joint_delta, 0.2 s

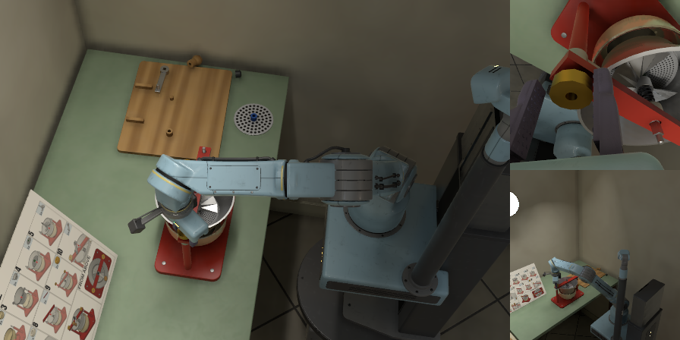R joints -66 39 -63 83 6 95 102, 523 264 194, 0 0 -100, 78 -62 0, 43. Torso joints 400. Base. Camera 324 932 1473, 4 -55 -84, -99 -13 4

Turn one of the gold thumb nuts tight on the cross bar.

R545470602481452471280500 B500500500
